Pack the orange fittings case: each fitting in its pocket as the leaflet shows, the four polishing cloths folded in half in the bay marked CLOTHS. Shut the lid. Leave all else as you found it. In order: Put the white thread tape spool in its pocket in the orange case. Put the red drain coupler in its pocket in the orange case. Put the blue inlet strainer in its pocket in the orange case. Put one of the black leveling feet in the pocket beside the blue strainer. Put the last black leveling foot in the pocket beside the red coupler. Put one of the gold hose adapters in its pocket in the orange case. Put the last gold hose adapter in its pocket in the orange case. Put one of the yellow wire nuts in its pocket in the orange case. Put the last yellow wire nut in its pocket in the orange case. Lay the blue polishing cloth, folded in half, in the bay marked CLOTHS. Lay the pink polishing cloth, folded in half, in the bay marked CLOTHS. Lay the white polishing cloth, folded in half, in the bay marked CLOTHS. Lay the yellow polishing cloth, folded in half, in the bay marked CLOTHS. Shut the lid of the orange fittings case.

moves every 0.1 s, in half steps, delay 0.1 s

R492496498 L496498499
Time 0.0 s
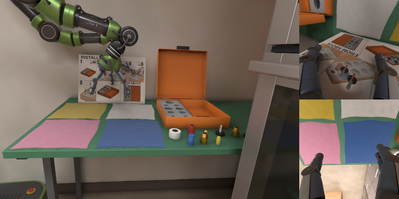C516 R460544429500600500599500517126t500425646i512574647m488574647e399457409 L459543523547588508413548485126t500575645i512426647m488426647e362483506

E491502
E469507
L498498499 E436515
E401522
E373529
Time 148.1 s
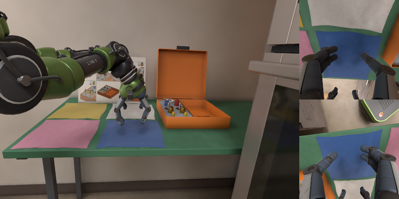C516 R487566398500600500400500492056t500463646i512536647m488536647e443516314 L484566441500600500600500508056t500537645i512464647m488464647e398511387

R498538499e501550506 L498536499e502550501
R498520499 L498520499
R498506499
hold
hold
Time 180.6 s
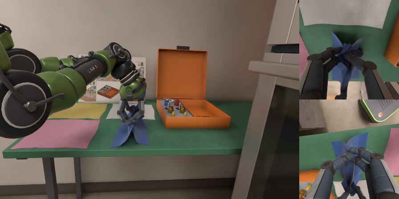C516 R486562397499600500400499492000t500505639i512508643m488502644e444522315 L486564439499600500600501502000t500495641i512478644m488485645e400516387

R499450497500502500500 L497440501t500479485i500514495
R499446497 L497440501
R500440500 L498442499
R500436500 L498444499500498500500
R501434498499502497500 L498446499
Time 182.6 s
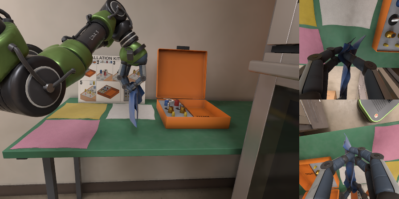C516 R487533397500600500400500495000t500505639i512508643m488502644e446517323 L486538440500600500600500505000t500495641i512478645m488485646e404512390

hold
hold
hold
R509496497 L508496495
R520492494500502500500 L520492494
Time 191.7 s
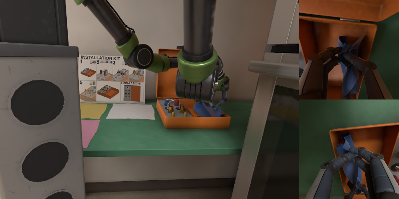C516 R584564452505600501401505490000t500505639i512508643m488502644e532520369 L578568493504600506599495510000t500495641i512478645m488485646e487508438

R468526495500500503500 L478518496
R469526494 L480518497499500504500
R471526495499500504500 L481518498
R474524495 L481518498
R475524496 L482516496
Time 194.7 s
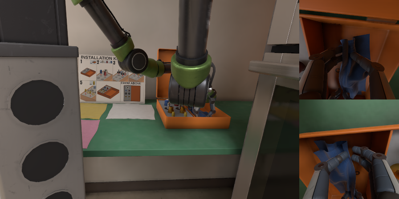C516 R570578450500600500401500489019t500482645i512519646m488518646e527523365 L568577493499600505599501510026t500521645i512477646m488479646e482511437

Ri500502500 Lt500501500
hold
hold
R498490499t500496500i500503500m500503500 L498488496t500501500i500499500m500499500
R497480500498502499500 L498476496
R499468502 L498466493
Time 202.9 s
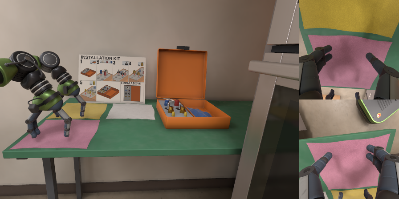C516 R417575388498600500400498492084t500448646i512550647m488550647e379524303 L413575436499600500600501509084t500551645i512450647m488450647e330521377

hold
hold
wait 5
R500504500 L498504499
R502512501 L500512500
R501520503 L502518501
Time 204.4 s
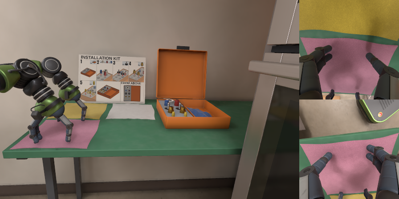C516 R418580389499600500400498492084t500448646i512550647m488550647e379523304 L414580437499600500600501509084t500551645i512450647m488450647e331521378

R499500497
hold
hold
L498498499
R498502499 L498500499
R498504499 L498504499
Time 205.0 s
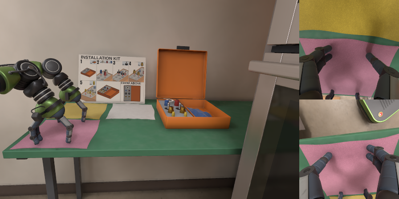C516 R418581389499600500400499492084t500448646i512550647m488550647e379523304 L414581437498600500600502509084t500551645i512450647m488450647e331521378

R498506499 L499506497
R499506497 L499506497
R499506497 L499506497
R499506497
R499506497499500502500
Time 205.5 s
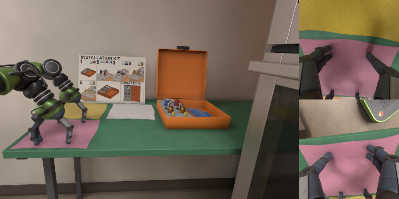C516 R418581389499600500400499492085t500448645i512550647m488550647e379523304 L414582437499600501600501509084t500551645i512450647m488450647e331521378

L499506497499500502500
hold
Rt500504500i500496500m500496500 Lt500496500i500504500m500504500
Rt500505500i500495500m500495500 Lt500495500m500505500
Rm500495500 Lt500494500i500505500
Rt500506500i500495500m500495500 Lm500505500
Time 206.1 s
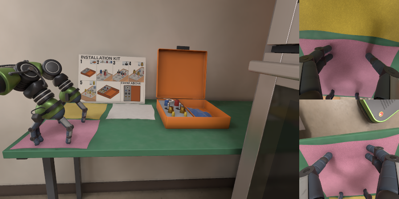C516 R418582389499600500400499492081t500449645i512549646m488546646e379523304 L414582437499600500600501509081t500550645i512450647m488453647e332521379

Ri500495500m500495500 Lt500499500m500505500
Rt500501500i500495500m500495500 Li500505500m500505500
Ri500494500m500495500 Li500505500m500505500
Rm500495500 Li500505500m500505500
Ri500494500m500495500 Li500505500m500505500
Rm500495500 Li500505500m500505500
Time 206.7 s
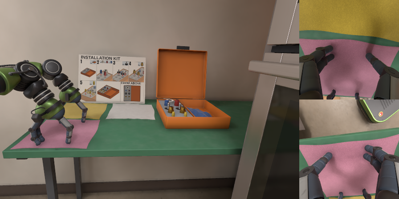C516 R418582389499600500400499492077t500449645i512544646m488541646e379523304 L414582437499600500600501509078t500551645i512455646m488457646e332521379

Ri500494500m500495500 Li500505500m500505500
Rm500495500 Li500505500m500505500
Ri500495500m500495500 Li500505500m500501500
Ri500495500m500500501 Li500505500
Ri500495500m500501500 Lt500492501m500505500
Lt500479499i500514499m500515499
Ri500495501 Lt500466495i500524497m500525496
Ri500495500 Lt500463491i500527495m500526494
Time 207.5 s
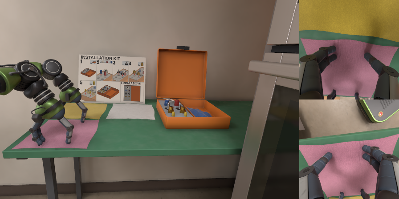C516 R418582389498600500400498492074t500449645i512540646m488541647e379523304 L414582437499600500600501509048t500535644i512469645m488471645e332521379

L495506497t500468489i500525493m500525493
Lt500479492i500521494m500520495
L498502499t500487496i500517496m500516496
L500502500t500491499i500512498m500512498
R499504497t500509501m500495500 L500504500t500490497i500513496m500513496
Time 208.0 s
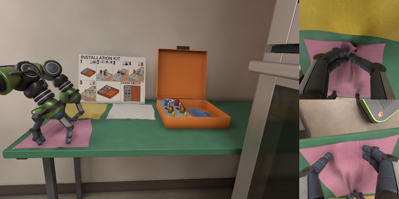C516 R418582389498600500400498492074t500449645i512540646m488541647e379523304 L414583437498600500600502509000t500506637i512492642m488493641e332521378

Rt500522499i500485498m500485498 Lt500488496i500514495m500514495
Rt500535494i500476495m500476495 Lt500487494i500515493m500515494
R499506497t500536491i500474494m500474494 Li500516493m500516494
R499506497t500530490i500476494m500476494 Lt500487494i500516493
Rt500519493i500480495m500481495 Lm500516493
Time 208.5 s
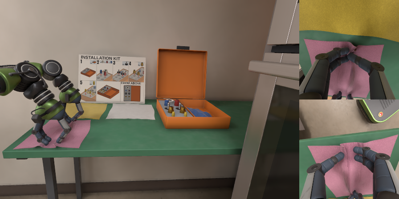C516 R418582389498600500400498492006t500488638i512511641m488512641e379523304 L414582437498600500600502509000t500505638i512493643m488494643e332520379

R501502498t500513496i500484496m500485496 L499506497i500516492
Rt500510498i500487497m500488498 L499504497t500486493i500517492m500517492
R500504500t500509498i500489497m500489498
Rt500510497i500488496m500489497
R498502499t500512495i500487495m500488495 Lt500485492i500518491m500518492
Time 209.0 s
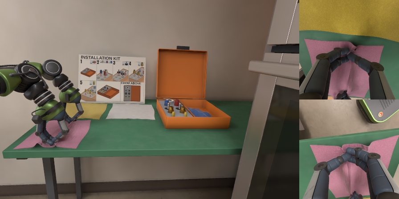C516 R418583389498600500400498492000t500496638i512501641m488501641e379523304 L414582437498600500600502509000t500505639i512493644m488494643e332521379

R499504497i500487494m500488494
Rt500513494i500486494m500487494
Ri500486493m500487494
Rt500513493 Lt500484492
Rt500514493i500485493m500486493 Lm500518491
hold
Rt500514492
R503506499i500484492m500485492
R501500498t500492506i500508504m500503504 L501500498
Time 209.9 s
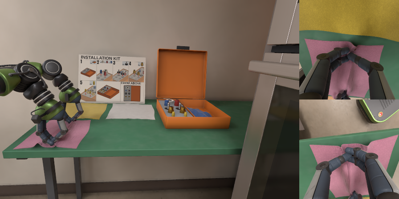C516 R417582389498600500400498492000t500497639i512499643m488500642e379523304 L414582437498600500600502509000t500505639i512493644m488494644e332520379

hold
Rt500495505m500501503 Li500519490
Rt500498503m500499502 Lt500484491
Rt500499503
Rt500500502
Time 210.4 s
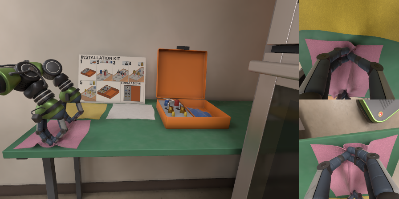C516 R418582389498600500400498492000t500495644i512505646m488500646e379523304 L414582436498600500600502509000t500505639i512493645m488495644e332520379

Rt500501502
Rt500502501 L500504500
R498506499t500503501
Rt500507497i500494498m500492497
R497506498t500517489i500484493m500483491 L498506499
Rt500527481i500477487m500475485
Ri500478488m500475485
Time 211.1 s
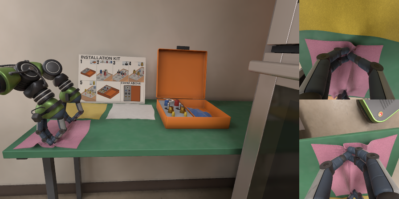C516 R417581389498600500400498492000t500500643i512503645m488500646e379523304 L414582437498600500600502509000t500505639i512493645m488495644e332520379

Lm500519491
Ri500481489m500478486
hold
hold
Rt500522485m500479487
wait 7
R501498498 L499502497
R501494498 L499496497
R501486498 L499490497
R501478498 L498482499t500483491
R499470497 L498472499
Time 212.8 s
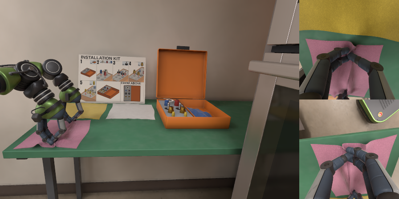C516 R418581390498600500400498492000t500502642i512501644m488497645e379523304 L414581437498600500600502509000t500505640i512493645m488495645e332521378

R498464496 L499462497i500519490m500519490
R498456496 L499454497
R499450497 L499450497i500520490
R500462500 L501460498t500482490
R499478497t500499500i500500501m500502499 Lm500519489
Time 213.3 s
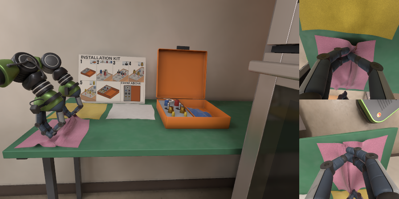C516 R417572389498600500400498492000t500502642i512501644m488497645e379523304 L414573437498600500600502509000t500505640i512493645m488496645e332521378

Rt500497501i500502501m500504500
R499498497
Rt500501499i500498499m500500499
Rt500497501i500501500m500502501
Rt500496501m500503501
Rt500496501
Rt500496501i500501500m500503501
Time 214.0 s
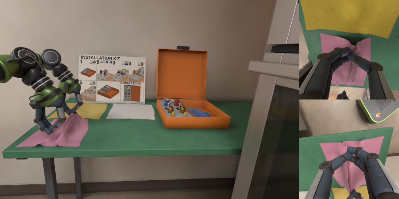C516 R418571389498600500400498492000t500499642i512504645m488501645e379523305 L414571437498600500600502509000t500505640i512493645m488496645e332521379

Rt500496501m500504501
Rt500496501
Rt500495501i500502501
Rm500505502
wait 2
Rt500495502
Rm500506502
hold
Rt500488503i500507502m500513504
Rt500472504i500522502m500526504
Rt500466502i500527501m500536502
Rt500470500i500527500m500529500
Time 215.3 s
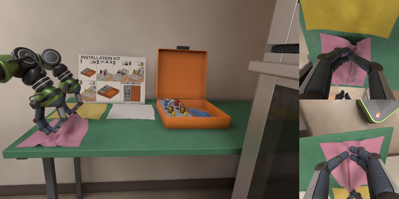C516 R418571389498600500400498492021t500479645i512518648m488518649e379523305 L414571437498600500600502509000t500505640i512493645m488496645e332521379

Ri500518499m500519499
Rt500493500m500508499
Rm500502499
Rt500501501m500500499
R497506505i500500499m500499499
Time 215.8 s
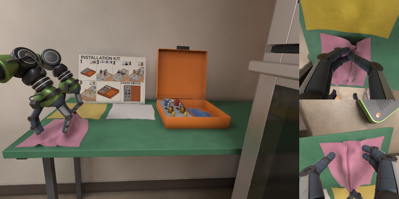C516 R418571389498600500400498492066t500457645i512540647m488541648e379523305 L414571437498600500600502509000t500505640i512493645m488496645e332521379

R494514513501500498500t500502500
R494524517i500499500
R495530516t500501500
R496534510
R498534503t500501501m500499500
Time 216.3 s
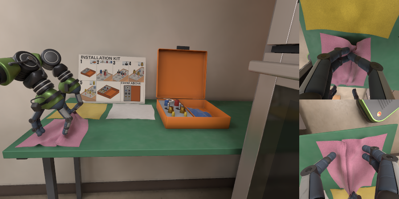C516 R417575392499600500400499492064t500459645i512539647m488540647e379522307 L414571437498600500600502509000t500505640i512493645m488496645e332521378

R498526499
R499518497
hold
R499504497
hold
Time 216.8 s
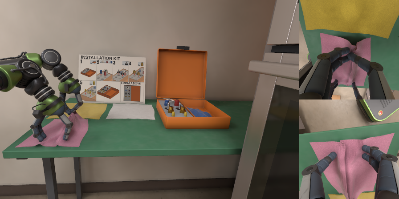C516 R417580393499600500400499492062t500460646i512539647m488540647e379522307 L414571437498600500600502509000t500505640i512493645m488496645e332521378

hold
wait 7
R499502497
hold
R499504497
R499504497
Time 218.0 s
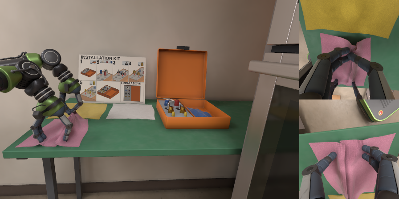C516 R417581393499600500400499492062t500460646i512539647m488540647e379522307 L414571437498600500600502509000t500505640i512493645m488496645e332521379

R499506497
hold
R501504498
R499506497
hold
R499504497t500505500i500495500m500495500
hold
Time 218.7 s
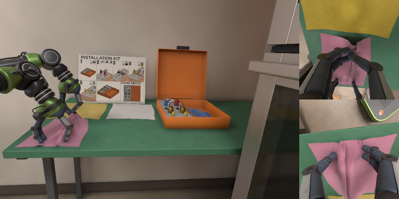C516 R417581393499600500400499492062t500460646i512539647m488539647e379522307 L414571437498600500600502509000t500505640i512493645m488496645e332520379

hold
R499502497t500500499i500495500m500495500
Ri500495500m500495500
Ri500495500m500495500
R501504498t500500501i500495500m500495500
Ri500495500m500494500
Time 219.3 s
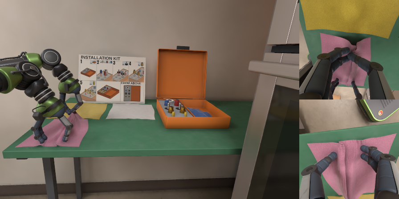C516 R416581393498600500400498492058t500461645i512535647m488536647e379522307 L414571437498600500600502509000t500505640i512493645m488496645e332521379

R501502498i500494499m500494499
Ri500494499m500494499
Ri500495500m500494500
Rt500499500i500495500m500495500
Ri500495500m500495500
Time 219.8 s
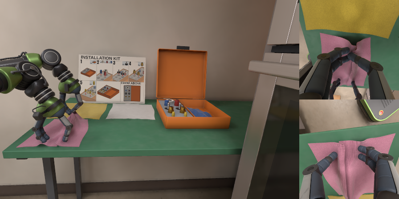C516 R417581393499600500400499492050t500462646i512529647m488529647e379522307 L414571437498600500600502509000t500505640i512493645m488496645e332520379

Ri500495500m500494500
Ri500495500
R501504498i500495500m500494500
Ri500494500
Rm500494500
Ri500494499m500498499
R504502498t500503500i500497499m500496499
Rt500516497i500488496m500487496
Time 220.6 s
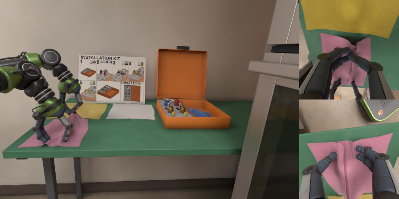C516 R416581393498600500400498492046t500461646i512524647m488524647e379522307 L414571437498600500600502509000t500505640i512493645m488496645e332520379

R501502498t500528493i500479493m500479493
Rt500533488i500475490m500476490
Rt500525490i500479492m500479492
R499500497t500516494i500484495m500484495
R499502497i500487496
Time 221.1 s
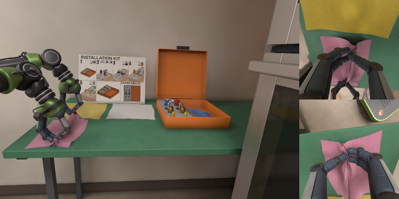C516 R417582393499600500400499492000t500489638i512503640m488502640e379522307 L414571437498600500600502509000t500505640i512493645m488496645e332521378

R499504497t500513495i500486495m500486495
Rt500515494i500485494m500485494
Rt500516493i500485493m500485493
Rt500517492i500484492m500485492
Rt500518491i500484492m500484491 Li500520489
hold
Rm500484492
hold
Ri500484492
Rm500484491
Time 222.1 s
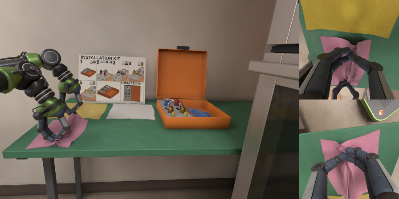C516 R416581393499600500400499492000t500488641i512500643m488499643e379522307 L414571437498600500600502509000t500505640i512493645m488496645e332520379

Rt500519491
Ri500484491
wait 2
R500496496
R500482496 L499496497
R500468496 L499492497
R499456497i500484492m500483491 L499486497
R499448497t500519491 L498480499
R499444497i500483491 L498472499
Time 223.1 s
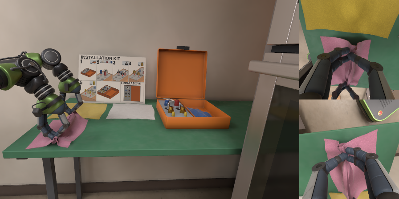C516 R417576393499600500400499492000t500489641i512499643m488499644e379522307 L414570437498600500600502509000t500505640i512493645m488496645e332521378

R499438497t500520490m500483490 L498462499
R499434497i500483490 L499454497
R501434498 L499448497
R501436498 L499446497
R504440498 L502448497
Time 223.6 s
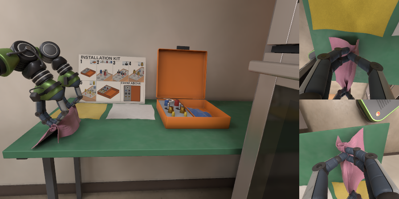C516 R417563393499600500400499492000t500489641i512499644m488499644e379521308 L414562437498600500600502509000t500505640i512493645m488496645e332520379

R507442497 L508450495
R513444494 L516452493
R520446494500502500500 L523452493502502501500
R530448490 L531452491503502499500
R538450488500504500500 L540454489503504499500
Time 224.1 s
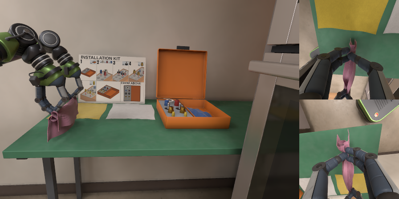C516 R419552392499600500400499492000t500489641i512499644m488499644e381520310 L416552436498600501600502508000t500505640i512493645m488496645e336518381

R544452485498504499500 L549454486504504498500
R550454484 L554458484504504500500
R555456483499504497500 L560458483506504499500
R558460482501504498500 L564460483506504499500
R564464481501506498500 L567462483506504499500
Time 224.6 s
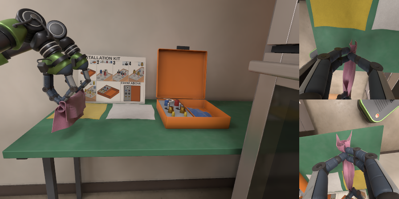C516 R429542389500600500400500495000t500489641i512499644m488499644e386517313 L427543434499600503600501505000t500505640i512493645m488496645e344512382

R564468481 L570464482506504499500
R566472480500504500500 L571468480506506499500
R564474481500504500500 L571470480506506499500
R563478482500504500500 L567474483506504499500
R558484482499506497500 L564476483506504499500
